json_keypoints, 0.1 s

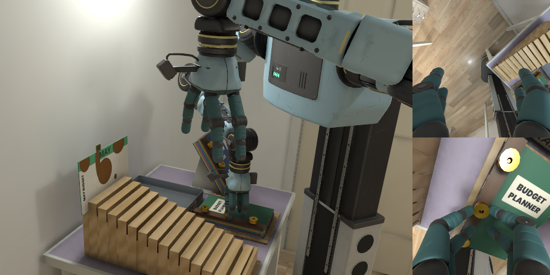R 149 -147 63, 0 0 -100, -29 -96 0, 20, tips 18 -18 132, 19 19 132, -19 17 131, -19 -18 131. L 415 218 443, 0 0 -100, 0 -100 0, 112, tips 19 66 131, 19 -66 131, -19 -66 131, -19 66 131. Base. Camera 681 778 663, -39 -86 -33, -92 40 6
{"right": {"points": [148.3, -146.9, 183.1, 154.8, -127.9, 63.1, 143.0, -166.4, 63.1], "thumb": [18.3, -17.6, 131.9], "index": [18.6, 18.8, 131.6], "middle": [-18.6, 16.5, 131.3], "ring": [-18.6, -17.7, 131.1]}, "left": {"points": [415.4, 218.0, 563.3, 415.2, 152.2, 443.3, 415.2, 283.9, 443.4], "thumb": [18.6, 66.1, 131.0], "index": [18.6, -66.1, 131.0], "middle": [-18.6, -66.1, 131.0], "ring": [-18.6, 66.1, 131.0]}, "base": [0.0, 0.0, 0.000]}

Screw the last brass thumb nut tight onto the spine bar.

{"right": {"points": [152.0, -140.7, 182.9, 160.4, -132.0, 62.9, 144.3, -150.4, 62.9], "thumb": [18.3, -11.6, 128.9], "index": [18.6, 10.8, 128.5], "middle": [-18.6, 9.5, 128.3], "ring": [-18.6, -11.7, 128.1]}, "left": {"points": [415.5, 217.9, 563.2, 415.4, 152.2, 443.2, 415.4, 283.9, 443.3]}, "base": [0.2, -0.1, 0.000]}
